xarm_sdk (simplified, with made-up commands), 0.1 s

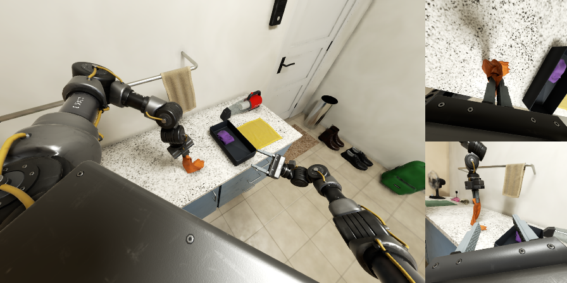R 539 -10 439, 0 100 9, 93 -3 38, 70. L 418 325 426, 20 3 -98, 90 -41 17, 5. Base. Head 25 52. Camera 118 32 1039, 56 26 -79, 42 -91 0
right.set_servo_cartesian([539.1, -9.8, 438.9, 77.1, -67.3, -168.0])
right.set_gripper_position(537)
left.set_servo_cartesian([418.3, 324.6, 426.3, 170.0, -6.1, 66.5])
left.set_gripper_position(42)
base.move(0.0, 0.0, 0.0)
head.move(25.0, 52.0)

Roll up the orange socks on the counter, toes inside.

right.set_servo_cartesian([539.2, -10.0, 438.9, 77.0, -67.3, -168.0])
left.set_servo_cartesian([410.0, 326.3, 417.1, 169.2, -5.4, 68.6])
left.set_gripper_position(22)
base.move(0.0, 0.1, 0.0)
head.move(24.9, 52.0)
